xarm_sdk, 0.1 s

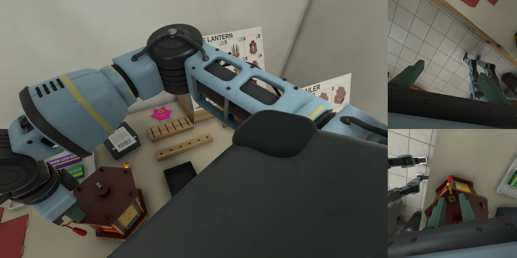R 420 36 972, 0 0 -100, 98 18 0, 28. L 279 403 1147, 0 0 -100, 0 -100 0, 110. Base. Head -45 46. Camera 124 -57 1395, 49 -49 -72, -71 -71 0
right.set_servo_cartesian([419.6, 36.1, 971.6, 179.8, 0.1, 100.4])
right.set_gripper_position(213)
left.set_servo_cartesian([279.5, 402.7, 1147.1, -179.8, -0.3, 0.1])
left.set_gripper_position(850)
base.move(0.0, 0.0, 0.0)
head.move(-45.0, 46.3)

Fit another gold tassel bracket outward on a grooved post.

right.set_servo_cartesian([419.6, 29.0, 1002.6, 179.8, 0.1, 98.9])
left.set_servo_cartesian([279.4, 402.7, 1147.0, -179.8, -0.3, 0.1])
